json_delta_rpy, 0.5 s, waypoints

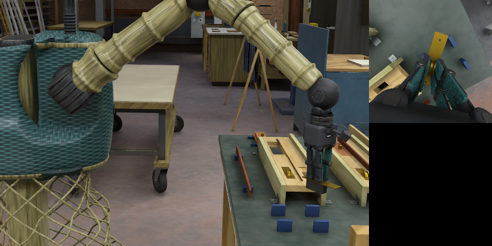R 782 -580 140, 1 0 -100, -87 -48 -1, 13. Base. Camera 228 -1883 619, 12 96 -24, 99 -12 2

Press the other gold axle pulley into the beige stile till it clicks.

{"arm": {"position": {"x": 10.7, "y": 48.0, "z": 16.7}, "rotation": {"roll": -0.1, "pitch": 0.1, "yaw": 40.4}, "grip": 0.00}, "base": {"forward": 0.1, "left": 0.0, "turn_left": 0.0}}
